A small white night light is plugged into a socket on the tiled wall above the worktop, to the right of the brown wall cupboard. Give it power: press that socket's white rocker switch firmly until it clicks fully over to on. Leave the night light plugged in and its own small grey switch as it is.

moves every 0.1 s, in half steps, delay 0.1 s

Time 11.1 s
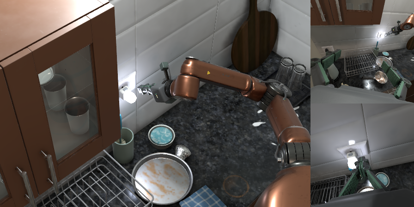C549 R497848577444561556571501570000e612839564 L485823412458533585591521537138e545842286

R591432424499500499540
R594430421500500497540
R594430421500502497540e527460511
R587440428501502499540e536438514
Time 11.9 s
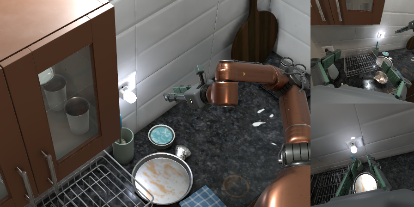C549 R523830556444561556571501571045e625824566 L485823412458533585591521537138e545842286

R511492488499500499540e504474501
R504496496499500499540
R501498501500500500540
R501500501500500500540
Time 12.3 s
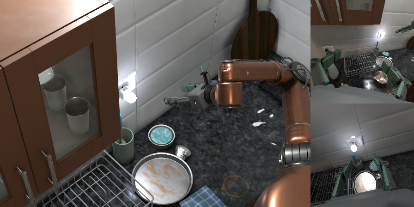C549 R524829555444562556571501570086e626821567 L485824412458533585591521537138e545842286

R500500500500500500540
R501500499500500500540
R500500500500500500539
hold
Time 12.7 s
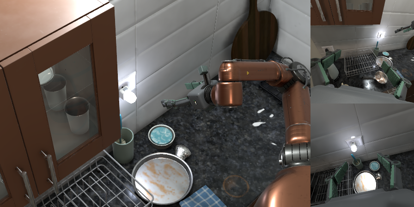C549 R524829555444562556571501570117e626821567 L485824412458533585591521537138e545842286

hold
hold
hold
hold
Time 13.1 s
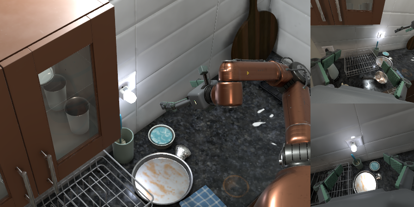C549 R524829555444562555571501570138e626822567 L485824412458533585591521537138e545842286

hold
hold
hold
hold
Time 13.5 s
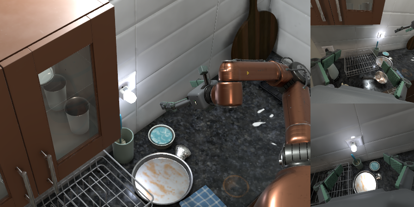C549 R524829555444562555571501570138e626822567 L485824412458533585591521537138e545842286

hold
hold
hold
hold
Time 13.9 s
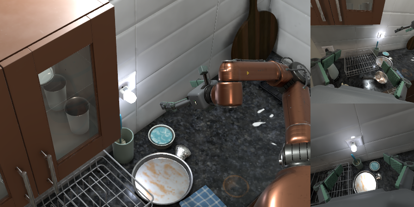C549 R524829555444562555571501570138e626822567 L485824412458533585591521537138e545842286

done
